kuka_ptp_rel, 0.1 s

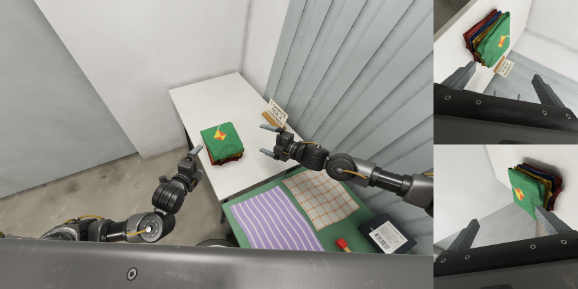R joints 45 53 -81 105 4 -8 -22, 570 -181 227, 64 68 -35, -35 -15 -93, 110. L joints 15 27 -77 125 59 -47 -82, 457 82 219, 86 -32 -40, 41 -2 91, 110. Torso joints 883. Base. Head 2 54. Camera 123 4 790, 59 2 -81, 3 -100 0

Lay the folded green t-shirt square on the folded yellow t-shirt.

R: PTP_REL {A1 -0.01, A2 -0.01, A3 -0.01, A4 0.10, A5 0.02, A6 -0.12, A7 -0.05}
L: PTP_REL {A1 -0.04, A2 0.16, A3 -0.01, A4 0.15, A5 0.01, A6 0.05, A7 0.03}
